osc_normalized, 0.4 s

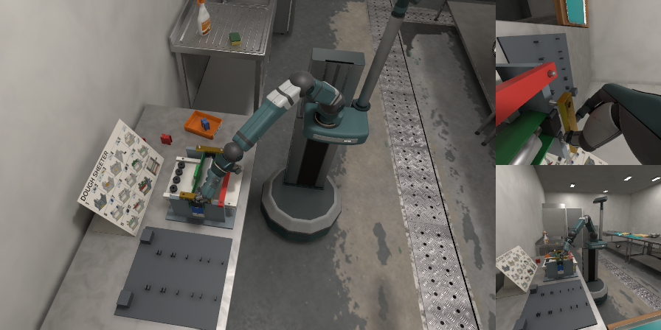R 602 -515 201, 1 -68 -73, 100 0 1, 10, tips 16 28 124, 17 62 126, 7 45 63. Base. Camera 1230 -245 1305, -59 -7 -80, -14 99 2

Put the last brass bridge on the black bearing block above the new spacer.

[-0.003, 0.001, -0.047, 0.000, 0.000, 0.000, 1.00, 0.000, 0.000, 0.000, 0.000, 0.000, 0.000, 0.000, 0.000, 0.000, 0.000, 0.000, 0.000]
